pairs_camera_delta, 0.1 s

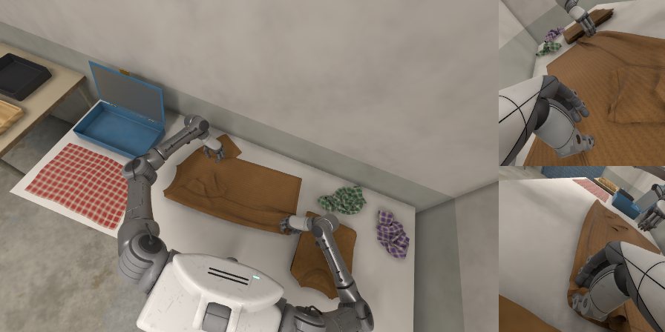R 193 326 1187, -20 52 83, -92 -40 3, 17, tips 17 38 132, 24 70 134, 7 73 134, -11 72 132. L -194 -42 1273, -14 54 83, -93 -36 9, 30, tips 15 -27 134, 25 -74 136, 7 -74 136, -11 -74 131. Base. Camera 1982, 14 -47 -87

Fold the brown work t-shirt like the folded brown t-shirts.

R: position x=+1 y=+1 z=+0 rotation rx=-0.1 ry=+0.1 rz=+0.0 grip=-11 thumb thumb_x=+0 thumb_y=+6 thumb_z=-3 index index_x=+0 index_y=-5 index_z=-1 middle middle_x=+0 middle_y=-3 middle_z=-1 ring ring_x=+0 ring_y=-3 ring_z=+0 | L: position x=+0 y=+0 z=+0 grip=-1 thumb thumb_x=+0 thumb_y=+0 thumb_z=+0 index index_x=+0 index_y=+0 index_z=+0 middle middle_x=+0 middle_y=+0 middle_z=+0 ring ring_x=+0 ring_y=+0 ring_z=+0 | base forward=+0 left=+0 turn_left=+0.0
